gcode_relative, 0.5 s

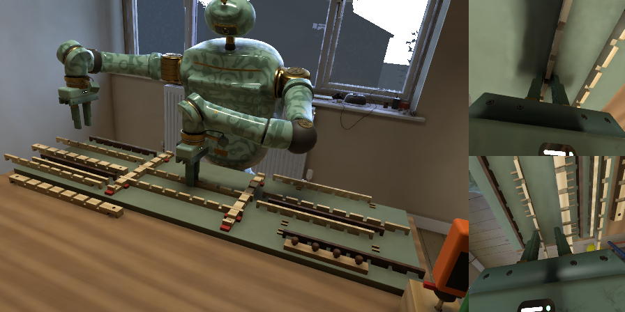R 480 -359 903, 0 0 -100, 100 0 0, 30. L 494 51 810, 0 0 -100, 100 0 0, 19. Base. Camera 1196 416 1231, -87 -30 -39, -36 93 8

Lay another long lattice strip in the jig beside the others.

T2 G91 G1 X-4.0 Y38.7 Z36.7 A0.0 B0.0 C0.0 S22.3
